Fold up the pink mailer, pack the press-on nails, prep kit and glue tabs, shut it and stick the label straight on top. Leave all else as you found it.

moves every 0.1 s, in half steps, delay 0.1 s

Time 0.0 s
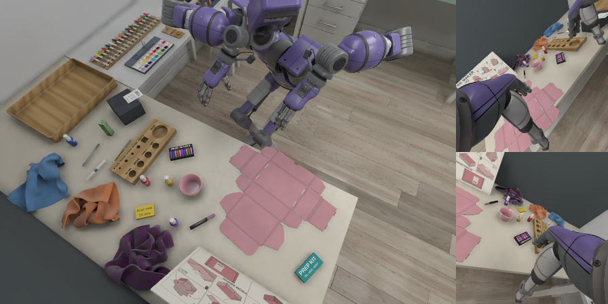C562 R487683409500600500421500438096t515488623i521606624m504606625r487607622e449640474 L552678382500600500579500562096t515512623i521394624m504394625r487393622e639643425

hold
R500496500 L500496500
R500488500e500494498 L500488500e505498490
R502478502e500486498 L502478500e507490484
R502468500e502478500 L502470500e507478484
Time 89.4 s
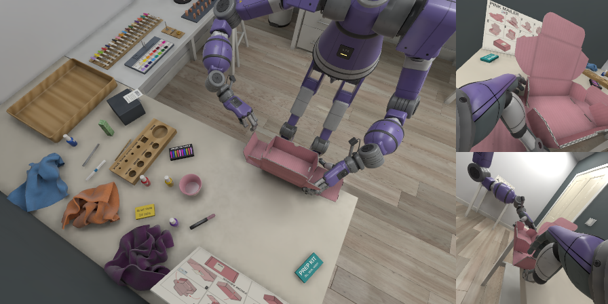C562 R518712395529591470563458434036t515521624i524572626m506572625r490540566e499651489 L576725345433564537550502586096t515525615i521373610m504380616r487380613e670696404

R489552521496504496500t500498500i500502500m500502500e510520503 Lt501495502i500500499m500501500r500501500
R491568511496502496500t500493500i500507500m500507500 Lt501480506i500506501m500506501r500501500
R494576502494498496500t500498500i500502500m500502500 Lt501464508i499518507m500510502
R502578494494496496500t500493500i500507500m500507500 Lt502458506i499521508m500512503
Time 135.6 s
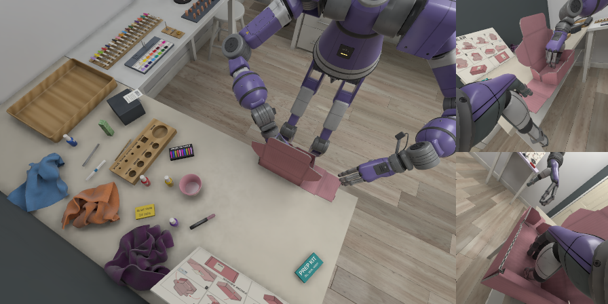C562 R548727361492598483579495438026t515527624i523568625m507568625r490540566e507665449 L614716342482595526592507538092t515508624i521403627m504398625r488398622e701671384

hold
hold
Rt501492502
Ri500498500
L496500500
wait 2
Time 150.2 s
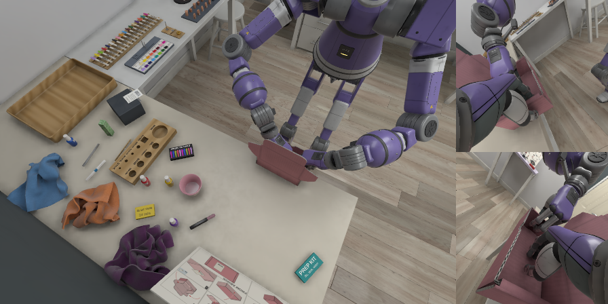C562 R548727360493598482579494439018t516532623i523564625m507568625r490540566e507665450 L575723351502600498586498448005t515462623i523443624m506442623r490456555e659679367

Rt499485503i502508502 L496496500t501489496i500505498m499503499
L496492500t501492497i500504498m500502499
Rt498484503i502509502 L496490500t500496499i499502499m500501499
Rt498483502 L496488498t500499500i499500500m501500500
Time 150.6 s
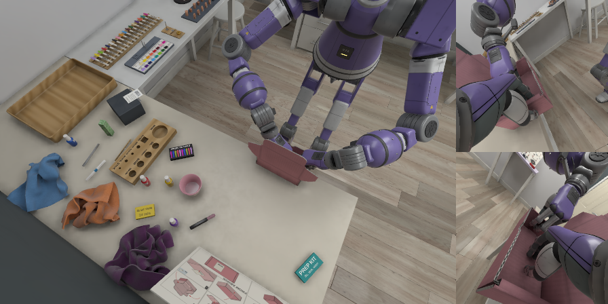C562 R548727360493598483579495438020t516531623i524564625m507568625r490540566e507665450 L575723351502600499586497448006t515462623i524442624m506441624r490456556e659679366

Rt498482502i502510501 L496488498t500500499i499499501m500499500
Rt498481502 L498490498t500498499i499500500m501500500
Ri501508501 L498480500t500499499i500499500m500499500
L498466500m500499500
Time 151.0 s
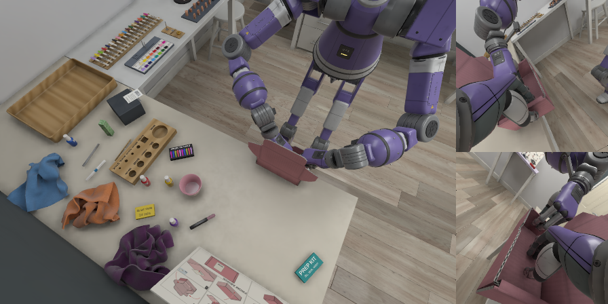C562 R548727361493598483579495439027t514526624i524569626m507568625r490540566e507665449 L575720351502600499586498448009t515464623i522441625m506440624r490456556e659679366

L498458498t500503500i500496500m500496500
Rt502491501i500502500 L498458496i500497500m500498500
Rt503494501i501500500 L503474484502500500500t500504500i500497500r500500501
Rt503495501i500499500 L510494469502500502500t500504501i501498501m500499501r500502504
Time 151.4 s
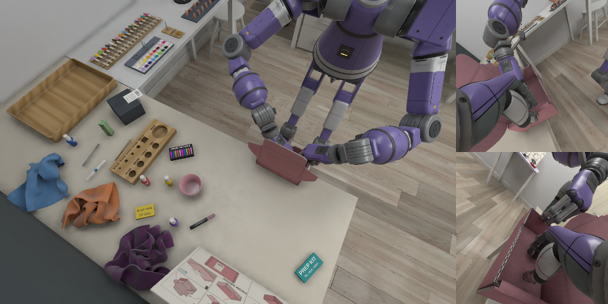C562 R548726361492598483579496439035t512520625i524573626m507568625r490540566e507665449 L574711351502600499586498448013t515466623i522438625m507437624r490456556e659676363

Rt504496501i500497500 L510508473t500504501i501498500m500498501r500503506
Rt504498501i500496500 L503516488t500504501i501498500r500503507
Rt505499501i500496500 L498518498m500498501r500501505
Rt505501501i500495500 L498516500r500500504
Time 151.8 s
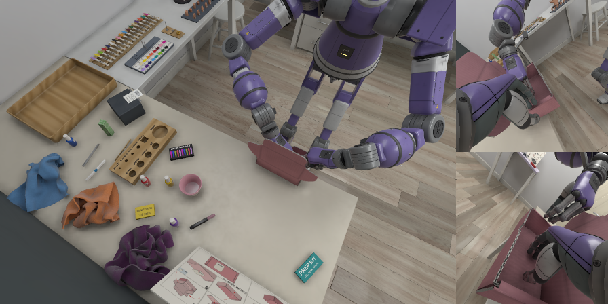C562 R548726361492598483579496439035t512519625i524572626m507568625r490540566e507665449 L576712347501600500586499448020t515470624i523436625m507436625r490459561e660676363

Rt505502500i499494499 L500520498i500497501
Rt506503500i499492499 L500524498
Rt506504500i499491498 L500526498i501496502m500497501
Rt507506500i499490498 Li501495502
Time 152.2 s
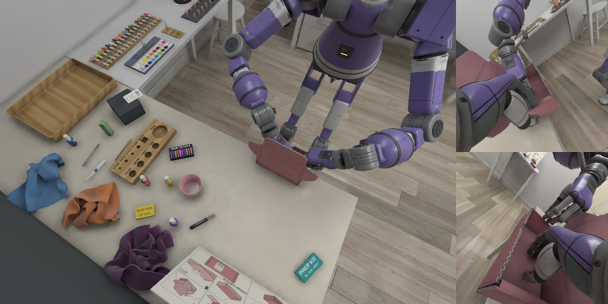C562 R548726361492598483579495439035t512520625i524573626m507568625r490540566e507665449 L576712347499600500586501448020t515472624i523438624m506437624r490459565e660676363

Rt507507500i499491498 Li501494503m500496502
Rt507506500 Li501493503m500495502
Rt507505500i500501500 Li501492503
Rt508505500i500504501 Li501491502
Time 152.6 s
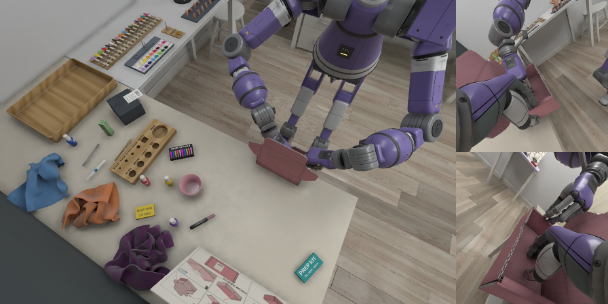C562 R547727361491598484579497439026t513524624i523563624m507568625r490540566e506665449 L576712347499600500586501448020t515472624i523438624m506436624r490459565e659676363

Rt508506500 Li501491502m500496502
Ri501505501 L502514496i501490502
Rt508506500 L502502496i501490503
Rt508506500i501506502 L500490498i501490502
Rt508507500 L498478498i500501500
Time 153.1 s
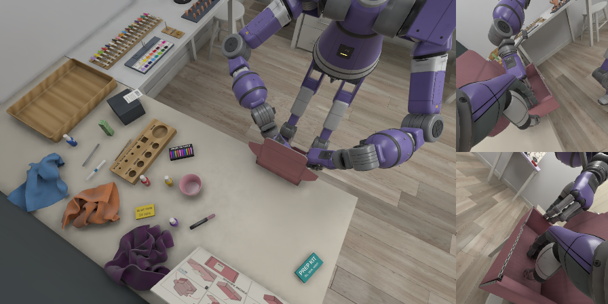C562 R547727361491598484579497439026t513525624i524565624m507568625r490540566e506665449 L576712347500600500586500448025t515472624i524430626m506434625r490459565e660676363

Ri500506502 L498482498i499506498m500501499
L500494498m500502499
Rt508507499 Lm500502499
Ri501507501 Lm500502500r500501501
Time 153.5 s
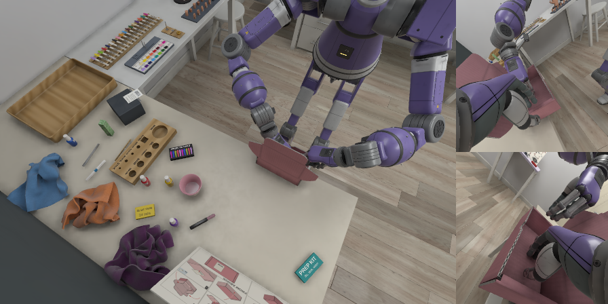C562 R547727361491598484579497439026t514525625i523565625m507568625r490540566e506664449 L576709347501600500586499448024t515472624i524433625m506433626r490459565e659675362

Rt508508499 Li500501500
Ri501507501
Rt508508499
L500504496
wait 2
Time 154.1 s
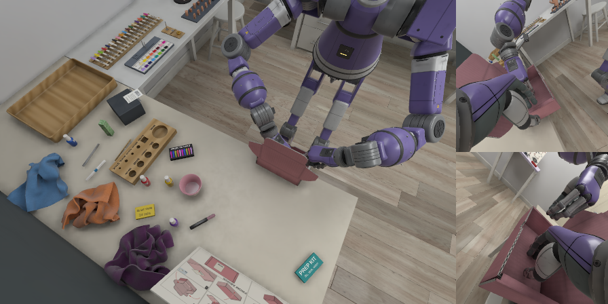C562 R546727361491598484579497439026t514526625i524567625m507568625r490540566e506664449 L576709347501600500586499448023t515472624i524434625m506434626r490460566e660675362

Ri501507502 L491512513t500499500i500501500m500501500
L484524527500500498500t501497499m500503499r500500499
L489538521t500499500i500501500m500502500r500499500
Rt508509498 L496548506t501497499i500501499m500502499r500500499
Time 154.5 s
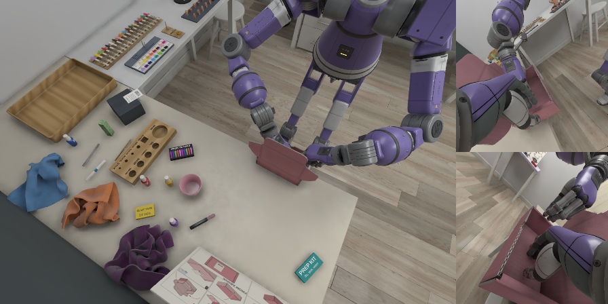C562 R546727361491598483579497439026t514526625i524566625m507568625r490540566e506664449 L575711350501600500586499448021t515471624i524435625m506435625r490460566e659676363

Ri500508501 L500548498t501492498i500504499m500504498r500499498
R506528504 L500542498t500497500i500504500m500504500r500500501
R506514504 L498526498t500499501i500502501r500500501
R506492504t505506499i500504501m500499500 Lt499506502i500502501m500502501
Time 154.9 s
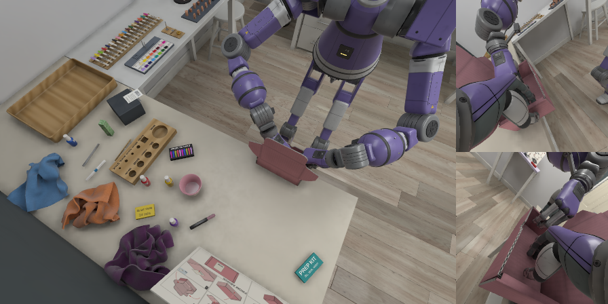C562 R546727361492598483579496439026t514526624i524567625m507568625r490540566e506664450 L574720351502600500586498448012t516465623i524438624m506440624r490459565e659679366

R501458512502504498500t499504499i500498500m500497499r500500499 L500504498i500504500m500503500
R495428518500510498500t496505499i500491498m499495498r500500497 Lt500497499i500502499m500502499
R501444514502522496500t497509497i499489497m499493497 Lt501489497i499504498m500504498r500500498
R508470505504532496500t498494502i501499500m500501501r500500501 Lt502482495i499505498m500506497r500500497
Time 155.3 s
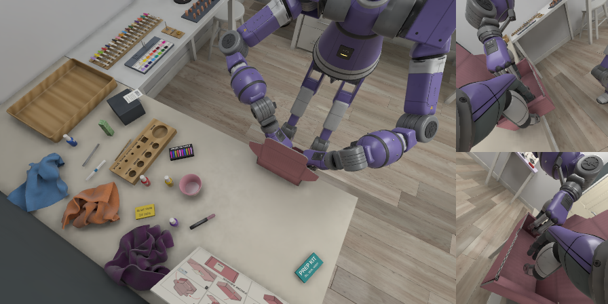C562 R547718364492599485577496436017t517534623i523566625m506565625r490541565e503662452 L574722351502600500586498448013t515470624i524442625m506442625r490460566e659679366

R512488499506534496500 Lt502483494i499506498m500507497
R514490497504534496500 Lt501486495i499506498m499508496r500500497
R514492497504534496500 L504500498r500500497
R514492495504534496500t500499500 L506500494
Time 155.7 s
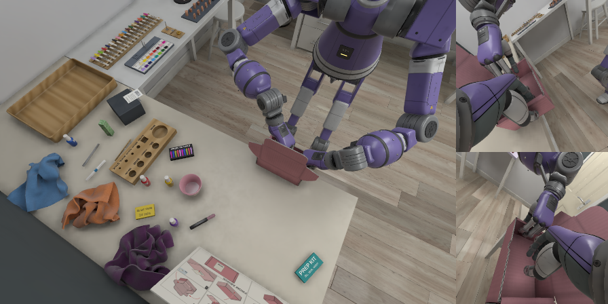C562 R549713364492599490559497419021t515529625i524565625m506565625r490540566e504663454 L574722351502600500586498448005t516463623i523443624m507443624r490460563e659679366

R514494495504534496500e513514491 L507502492i499506498r500500497
R514494497504534496500 L507502492500498498500
R512494497504536496500 L507500492
R514494495504536496500 L507500492r500499497
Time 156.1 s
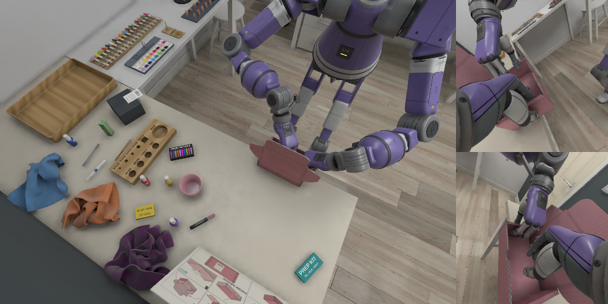C562 R552711363493600495535498406022t515528625i524565625m506566625r490541566e507666452 L576722349502600500586498449005t515463623i523443624m506443624r490460559e659679366

R512492495504534496500 L509502493
R514492497504534496500m500499500 L509502493498498500500
R514494497504536496500 L507500492m500508497r500499499
R512494497504534496500 L507500492500498500500
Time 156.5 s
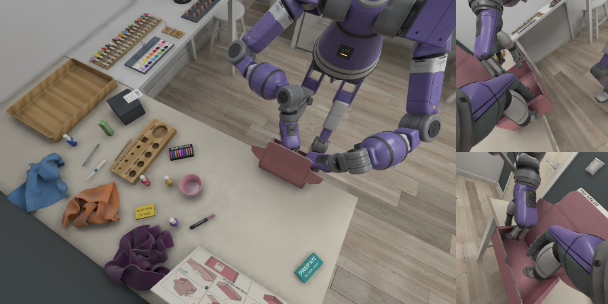C562 R555710363496600500508501400022t515528625i524565625m506566626r490541566e512671448 L577722348502600499586498449005t515463623i523443624m506443624r490459557e660678366

R512494497504534496500 L507500492
R514494495506534496500 L507502492
R514492495506534496500e524510470 L507500492500498500500
R512492497504534496500t500501500i500499500 L507500492
